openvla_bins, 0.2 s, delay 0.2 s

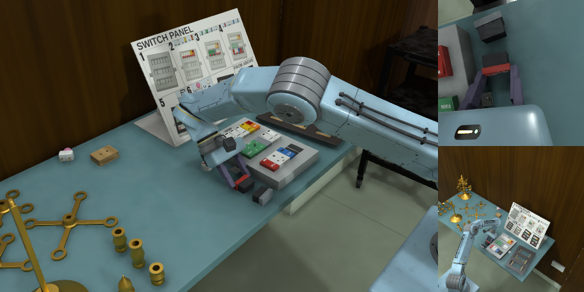R 31 86 996, 48 88 2, -70 40 -59, 43. Camera 1475, 0 -82 -57

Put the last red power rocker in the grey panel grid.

139 105 121 131 120 127 116
